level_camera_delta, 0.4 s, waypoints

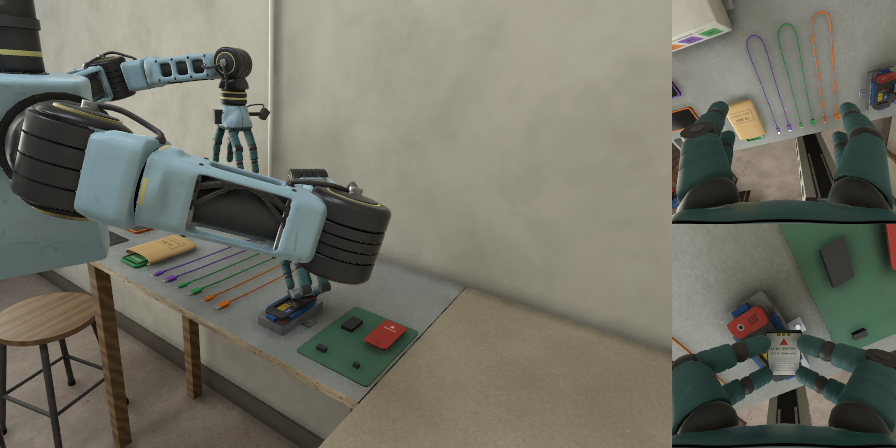R -40 420 745, 0 100 0, 42 0 -91, 22, tips 19 -19 109, 19 19 109, -19 19 109, -19 -19 109. L -227 220 1006, 0 100 0, 63 0 -78, 112, tips 19 66 131, 19 -66 131, -19 -66 131, -19 66 131. Base. Camera 474, 2 34 94, 100 -6 0

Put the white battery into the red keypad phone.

R473513504500442500485t500506496i500491494m500491494r500508495 L500500500
